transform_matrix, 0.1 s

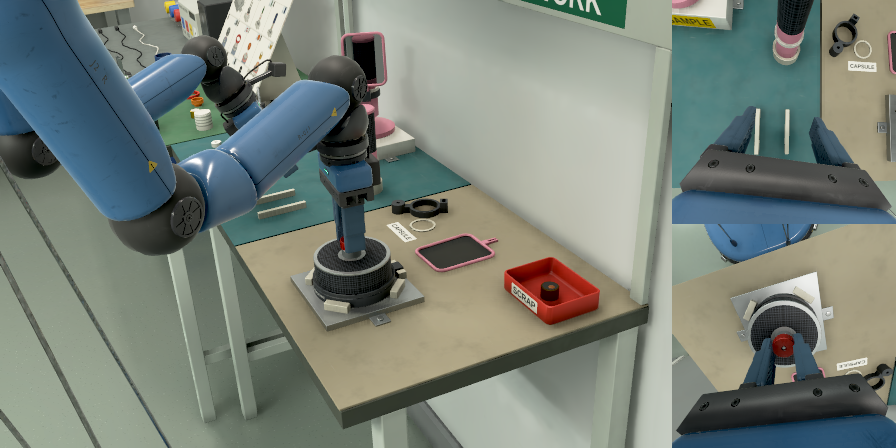R 466 18 91, 0 0 -100, 9 100 0, 28. L 474 337 95, 48 -7 -87, -14 -99 0, 76. Base. Camera 119 -891 616, 30 84 -46, 92 -38 -8
right matrix: -0.996 0.088 0.002 0.466 0.088 0.996 0.000 0.018 -0.002 0.001 -1.000 0.091; gripper: 0.028
left matrix: 0.865 -0.144 0.482 0.474 -0.125 -0.990 -0.071 0.337 0.487 0.001 -0.874 0.095; gripper: 0.076
base: 0.000 0.000 0.000

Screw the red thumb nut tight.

right matrix: -0.870 0.493 0.004 0.466 0.493 0.870 0.008 0.018 0.000 0.009 -1.000 0.091; gripper: 0.000
left matrix: 0.865 -0.145 0.480 0.475 -0.127 -0.989 -0.070 0.337 0.485 0.000 -0.874 0.095
